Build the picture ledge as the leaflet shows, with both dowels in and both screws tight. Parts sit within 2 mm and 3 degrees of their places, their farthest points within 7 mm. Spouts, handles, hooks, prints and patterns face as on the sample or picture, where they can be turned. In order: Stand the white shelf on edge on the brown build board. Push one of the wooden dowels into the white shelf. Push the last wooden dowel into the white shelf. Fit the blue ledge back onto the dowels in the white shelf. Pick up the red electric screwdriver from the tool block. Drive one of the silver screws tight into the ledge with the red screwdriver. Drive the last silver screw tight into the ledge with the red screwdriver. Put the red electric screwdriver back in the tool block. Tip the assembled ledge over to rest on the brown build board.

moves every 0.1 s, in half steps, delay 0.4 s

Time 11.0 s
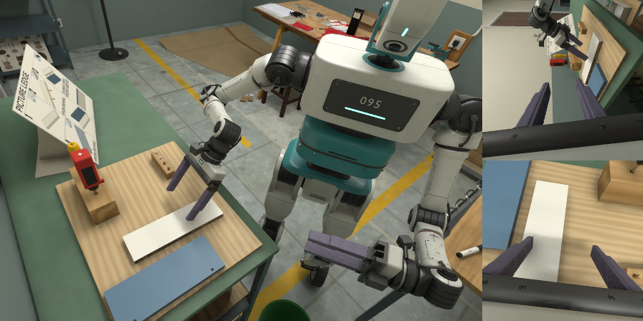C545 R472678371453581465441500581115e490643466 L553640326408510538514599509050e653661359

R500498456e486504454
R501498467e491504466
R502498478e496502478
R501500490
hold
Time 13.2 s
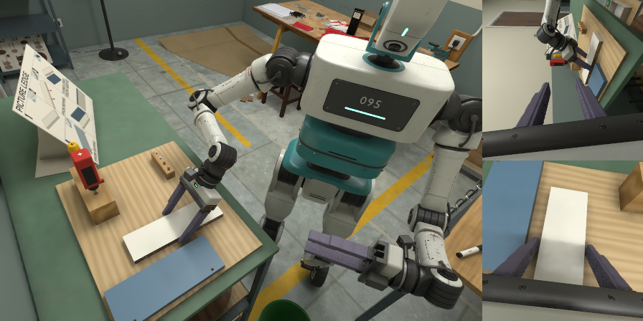C545 R470685356453581465440500580085e482641451 L553640326408510538514598509050e653661359

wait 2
R500490500
R502480501500498500500
R504468499498490499500
R508464500499480498500
R512466503499472498500
R513470504499466496500
R517474505499462496500
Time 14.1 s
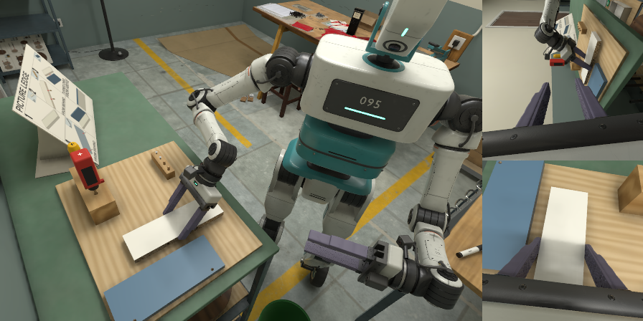C545 R471683356454581464439500579085e481640451 L553640326408510538514598510050e653661359

R517476505499462496500
R519476506499462496500
R519474506499464496500
R519476508499464496500
R521476508499462496500 L495502503
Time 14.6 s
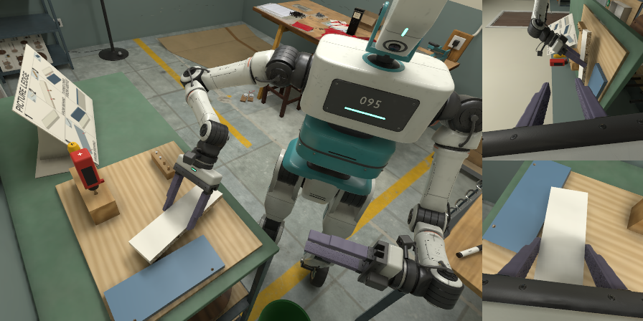C545 R474675357470582452418504557085e475625461 L553640326408510538514599509050e653661359

R520478510497462495500 L483508508
R520478510497464497500 L471514512
R522478511499464498500 L460518517e473506515
R523478513499462496500 L452522521
R523480513499462496500 L450522523
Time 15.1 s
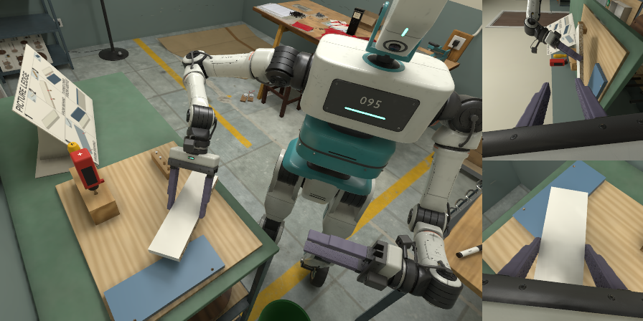C545 R480669359493583444403508524085e475616470 L552641326408510538514599509050e653661359

R523480513499462496500 L450522523
R523478513499462496500 L450522521
R521478514499462496500 L450524521
R522480517499462496500 L450522521
R522480517499462496500 L450522523
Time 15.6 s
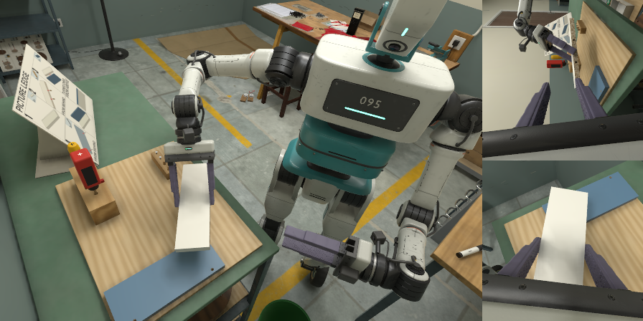C545 R486663362516582445401512489085e478617474 L540646332408510538514599510050e647662362

R519480514499466496500 L452522521e468502516
R516484511499474496500 L456522521e470500516
R508490507499484498500 L466516515e478498510
R505496504500492500500 L478508510
L490504505
